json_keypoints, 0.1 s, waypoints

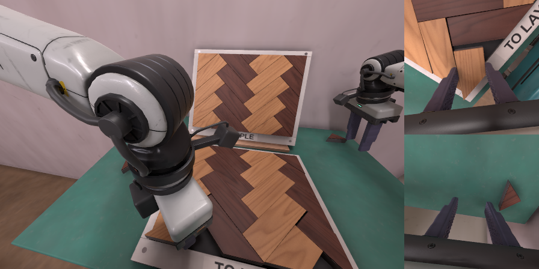R 598 -489 62, -2 -34 -94, 100 -3 -1, 53. L 255 68 71, 0 0 -100, -74 -67 0, 53. Base. Camera 156 12 374, 79 11 -60, 14 -99 0
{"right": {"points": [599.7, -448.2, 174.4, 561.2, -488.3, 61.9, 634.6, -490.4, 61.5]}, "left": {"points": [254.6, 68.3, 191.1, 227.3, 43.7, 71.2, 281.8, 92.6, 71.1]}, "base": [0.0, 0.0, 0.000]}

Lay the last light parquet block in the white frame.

{"right": {"points": [599.2, -447.9, 174.8, 561.1, -488.6, 62.4, 634.5, -490.2, 62.1]}, "left": {"points": [257.2, 68.4, 176.5, 233.4, 47.2, 56.5, 280.8, 89.1, 56.5]}}
